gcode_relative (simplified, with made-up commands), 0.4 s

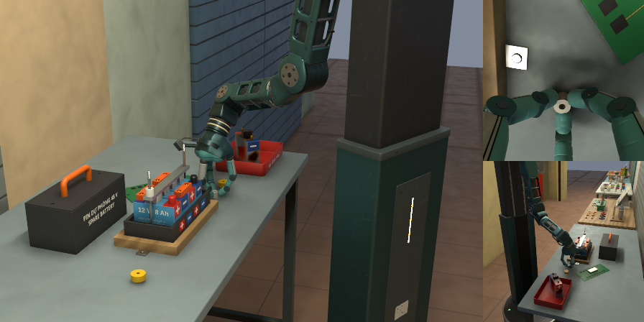R 364 77 798, 0 0 -100, 18 -98 0, 14, tips 0 -16 152, 12 7 152, -14 8 152. Base. Camera -842 1039 1450, 71 -62 -35, -66 -75 0

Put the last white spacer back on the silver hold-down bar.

G91 G1 X0.0 Y0.0 Z7.9 A0.0 B0.0 C0.0 S0.0
M100 (index) -1.9 0.0 -0.1
M100 (middle) 1.0 0.0 -0.3
